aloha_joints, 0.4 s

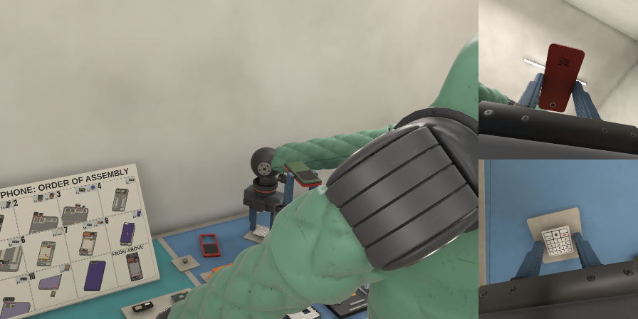R joints 50 49 -72 83 66 -74 -71, 794 -401 23, 0 0 -100, -97 -25 0, 50. L joints 41 3 -87 78 -139 -99 129, 561 -248 323, 0 0 100, 46 89 0, 48. Torso joints 881. Base. Camera -190 804 942, 61 -68 -41, -73 -68 4
[0.721, 0.046, -1.520, 1.368, -2.417, -1.730, 2.256, 0.43, 0.871, 0.857, -1.258, 1.447, 1.147, -1.286, -1.246, 0.46, 0.881, 0.000, 0.000, 0.000]

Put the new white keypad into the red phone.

[0.721, 0.046, -1.520, 1.368, -2.417, -1.729, 2.256, 0.34, 0.869, 0.860, -1.258, 1.451, 1.140, -1.280, -1.243, 0.43, 0.881, 0.000, 0.000, 0.000]
